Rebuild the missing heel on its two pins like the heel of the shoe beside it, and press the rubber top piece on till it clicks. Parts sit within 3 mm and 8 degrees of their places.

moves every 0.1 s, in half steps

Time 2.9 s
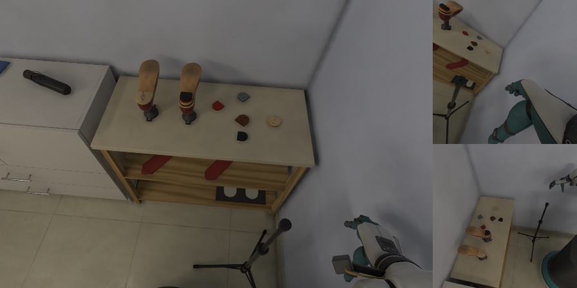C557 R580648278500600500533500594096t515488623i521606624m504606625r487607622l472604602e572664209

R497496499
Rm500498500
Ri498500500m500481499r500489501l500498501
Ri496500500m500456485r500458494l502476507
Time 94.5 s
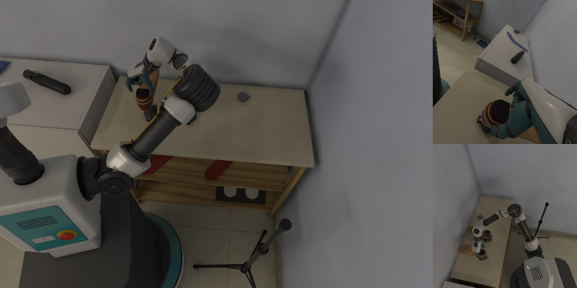C557 R432684436496600492403498524049t515503625i515591626m506543573r490540565l479539559e492615370

R499464496
R497444484
R496432465
R494430447
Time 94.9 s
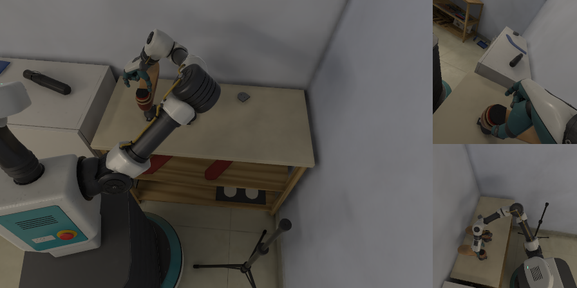C557 R431674433496600492403499524049t515503625i515591626m506543574r490540566l478539559e492612365

R494434436i500499500
R493444439
R495458449
R495472463
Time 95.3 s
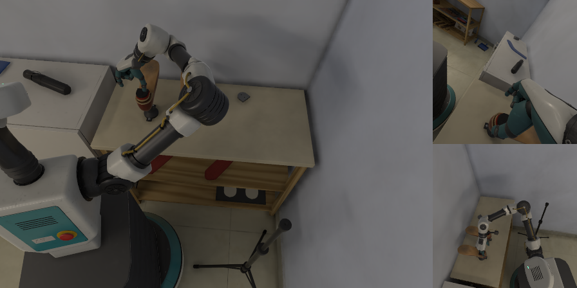C557 R431663421496600492403498524049t515503625i515590626m506543574r490540566l478539559e497612356

R497482480500500500500
R497490491
hold
hold
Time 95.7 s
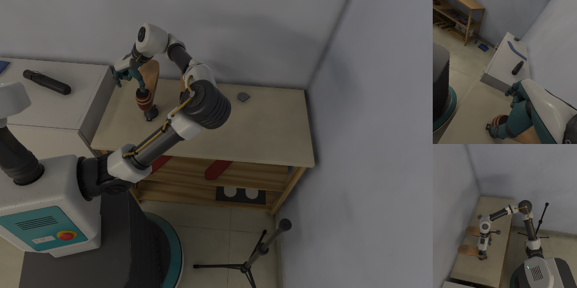C557 R430661419496600492403498524049t515503625i515590626m506543574r490540566l478539559e498613354

hold
hold
hold
hold
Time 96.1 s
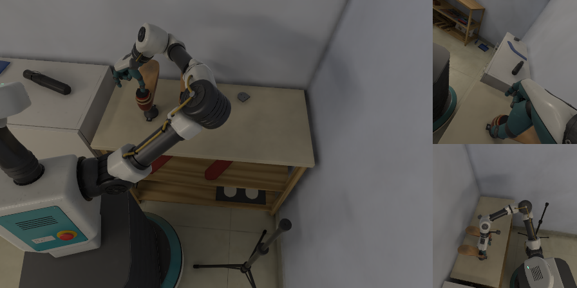C557 R430661419496600492403498524049t515503625i515590626m506543574r490540566l478539559e498613354

hold
hold
hold
hold
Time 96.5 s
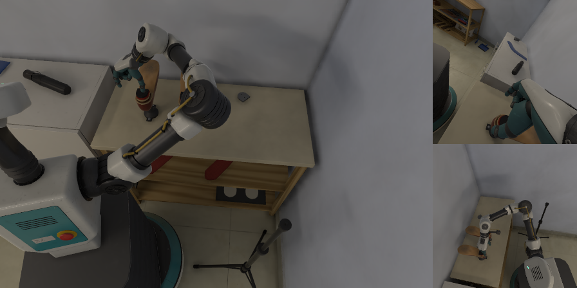C557 R430661419496600492403498524049t515503625i515590626m506543574r490540566l478539559e498613354

done
